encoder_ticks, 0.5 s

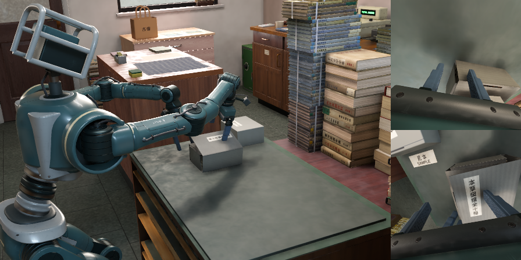R joints 88 4 -67 36 -92 93 44, 621 -38 131, -4 34 -94, -23 -92 -32, 110. L joints 88 26 -89 89 90 -74 -39, 511 32 73, 9 -26 -96, 97 -18 14, 50. Torso joints 248. Base. Camera -401 -1331 726, 54 77 -34, 80 -59 -5
3044,2099,1280,2456,1005,3103,2553,110,3049,2339,1035,3057,3074,1206,1609,50,248,0,0,2048

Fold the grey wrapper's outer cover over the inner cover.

3046,2078,1275,2423,1001,3101,2542,110,3075,2334,996,3104,3011,1209,1629,50,250,0,0,2048
